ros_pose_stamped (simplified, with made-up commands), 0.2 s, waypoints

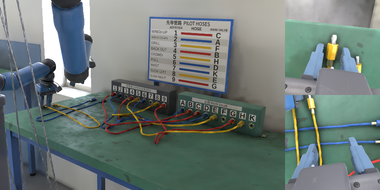R 566 27 140, 6 25 -97, 98 -22 0, 60. L 503 188 16, 12 23 -97, 91 -42 1, 34. Base. Camera -865 -785 495, 92 29 -25, 31 -95 2
right_pose: {position: {x: 0.5658, y: 0.0271, z: 0.1403}, orientation: {x: -0.774, y: -0.620, z: -0.100, w: 0.079}}
right_gripper: {position: 0.0603}
left_pose: {position: {x: 0.5026, y: 0.1878, z: 0.0156}, orientation: {x: -0.834, y: -0.536, z: -0.112, w: 0.067}}
left_gripper: {position: 0.0342}
base: {forward: 0.0000, left: 0.0000, turn_left: 0.000}

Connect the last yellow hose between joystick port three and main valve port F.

right_pose: {position: {x: 0.5662, y: 0.0275, z: 0.1400}, orientation: {x: -0.779, y: -0.613, z: -0.101, w: 0.080}}
left_pose: {position: {x: 0.5025, y: 0.1878, z: 0.0157}, orientation: {x: -0.834, y: -0.536, z: -0.112, w: 0.066}}
left_gripper: {position: 0.0002}
base: {forward: -0.0002, left: 0.0002, turn_left: 0.001}
